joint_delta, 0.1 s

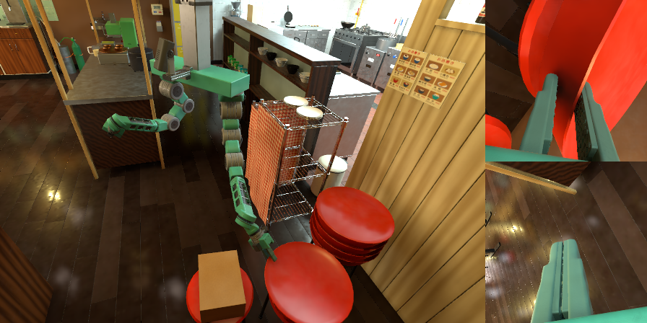R joints 4 -35 78 73 67 149 66, 362 -442 764, -16 -72 -68, -49 65 -58, 0. L joints 43 15 32 40 125 66 128, 419 796 562, 4 73 -69, 4 69 73, 19. Torso joints 36. Base. Camera 1062 968 1605, -69 -41 -60, -54 84 6

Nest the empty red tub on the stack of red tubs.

R499499505494559510440501 L499471548540491548453482
